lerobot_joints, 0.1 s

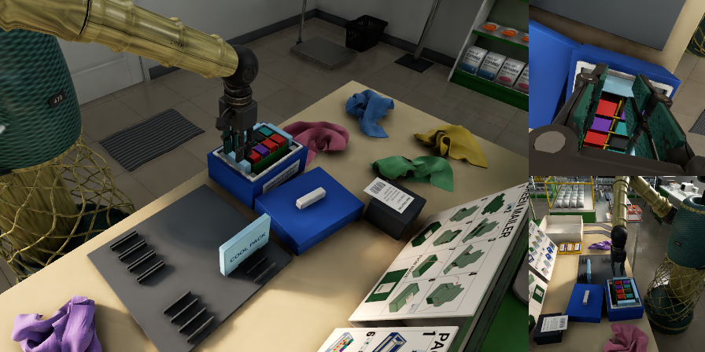R joints 131 16 44 98 -48 -59 -9, 740 -9 170, -1 2 -100, -89 46 1, 32. Torso joints 597. Base. Camera 968 -676 756, -16 70 -69, 96 28 6
{"j1.pos": 131.4, "j2.pos": 16.4, "j3.pos": 44.1, "j4.pos": 98.5, "j5.pos": -48.0, "j6.pos": -59.3, "j7.pos": -9.3, "grip.pos": 29, "t1.pos": 597.1, "forward.pos": 0.0, "left.pos": 0.0, "turn_left.pos": 0.0}

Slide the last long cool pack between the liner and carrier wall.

{"j1.pos": 131.5, "j2.pos": 19.8, "j3.pos": 42.4, "j4.pos": 98.1, "j5.pos": -49.8, "j6.pos": -60.3, "j7.pos": -11.8, "grip.pos": 29, "t1.pos": 596.8, "forward.pos": 0.0, "left.pos": 0.0, "turn_left.pos": 0.0}
